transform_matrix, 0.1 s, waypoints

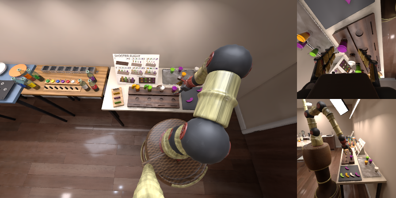R 424 -260 157, 37 14 -92, -66 74 -16, 86. Camera 32 163 1028, 41 -16 -90, -37 -93 0
matrix: -0.656 -0.656 0.372 0.424 -0.661 0.738 0.136 -0.260 -0.364 -0.157 -0.918 0.157; gripper: 0.086

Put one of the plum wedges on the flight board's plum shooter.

matrix: -0.676 -0.568 0.469 0.404 -0.577 0.804 0.141 -0.282 -0.458 -0.175 -0.872 0.146
